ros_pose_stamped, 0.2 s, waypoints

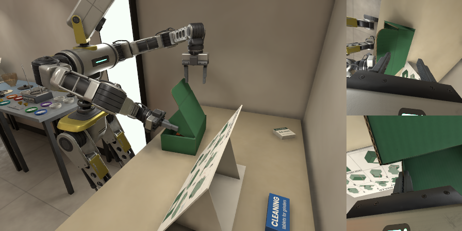R 469 -41 124, 96 -2 -26, 2 100 1, 2. L 517 119 292, 0 0 -100, 100 1 0, 70. Base. Camera 725 -754 548, -31 84 -43, 94 33 -4
right_pose: {position: {x: 0.4688, y: -0.0411, z: 0.1243}, orientation: {x: 0.013, y: 0.795, z: -0.001, w: 0.607}}
right_gripper: {position: 0.0020}
left_pose: {position: {x: 0.5173, y: 0.1195, z: 0.2919}, orientation: {x: -0.702, y: -0.712, z: 0.000, w: 0.000}}
left_gripper: {position: 0.0701}
base: {forward: 0.0000, left: 0.0000, turn_left: 0.000}

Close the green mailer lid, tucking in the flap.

right_pose: {position: {x: 0.4694, y: -0.0412, z: 0.1244}, orientation: {x: 0.013, y: 0.794, z: 0.000, w: 0.608}}
right_gripper: {position: 0.0003}
left_pose: {position: {x: 0.5031, y: 0.1145, z: 0.2819}, orientation: {x: -0.696, y: -0.718, z: 0.001, w: 0.000}}
base: {forward: 0.0006, left: 0.0000, turn_left: 0.000}
